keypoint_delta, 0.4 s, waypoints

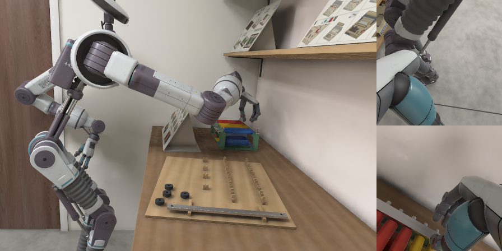R 373 322 1640, 2 100 0, 100 -2 8, 23, tips 21 36 153, 33 80 154, 9 79 154. L -646 661 1653, -62 78 8, -40 -40 83, 119, tips 21 14 152, 30 -130 154, 6 -130 154. Base. Camera 1280, 1 23 97, 100 -6 0

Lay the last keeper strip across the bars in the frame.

R500485501494499499503500500t499499501i500501500m500502500 L500500500i500500500m500500500 B500500500
